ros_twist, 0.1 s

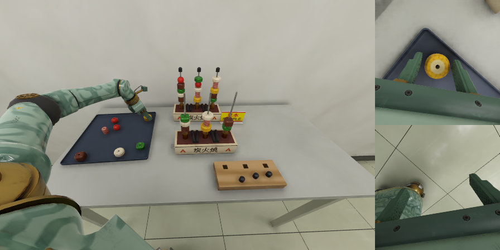R 368 -434 598, 0 0 -100, 0 -100 0, 110. L 571 532 830, 35 -20 -92, -47 -88 1, 55. Base. Head 30 42. Camera 183 42 1278, 64 37 -67, 50 -87 0

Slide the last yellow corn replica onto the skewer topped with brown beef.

right_twist: {linear: {x: 0.000, y: 0.000, z: 0.000}, angular: {x: 0.00, y: 0.00, z: 0.00}}
right_gripper: {position: 0.110}
left_twist: {linear: {x: 0.000, y: 0.000, z: 0.000}, angular: {x: 0.00, y: 0.00, z: 0.00}}
left_gripper: {position: 0.038}
cmd_vel: {linear: {x: 0.000, y: 0.000}, angular: {z: 0.00}}
head: {pan: 0.00, tilt: 0.00}
